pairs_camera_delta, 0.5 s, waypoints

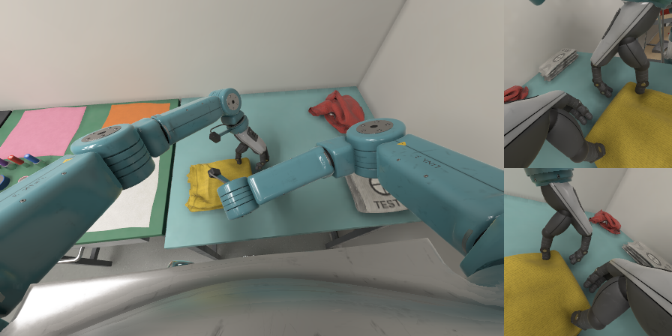R 4 73 594, -23 38 90, 80 -46 40, 48, tips 15 16 125, 21 78 126, 4 79 126. L -10 -15 645, -19 62 76, -97 -23 -6, 48, tips 15 -15 124, 21 -78 126, 4 -79 126. Base. Head -6 60. Camera 578, 0 -50 -87

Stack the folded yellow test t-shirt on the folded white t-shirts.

R: position x=+0 y=+3 z=+5 rotation rx=+0.0 ry=+0.4 rz=-0.3 grip=+1 thumb thumb_x=+0 thumb_y=+0 thumb_z=+0 index index_x=+0 index_y=+0 index_z=+0 middle middle_x=+0 middle_y=+0 middle_z=+0 | L: position x=-2 y=+3 z=+5 rotation rx=+0.2 ry=+0.2 rz=-0.7 grip=+1 thumb thumb_x=+0 thumb_y=+0 thumb_z=+0 index index_x=+0 index_y=+0 index_z=+0 middle middle_x=+0 middle_y=+0 middle_z=+0 | base forward=+1 left=+0 turn_left=+0.0
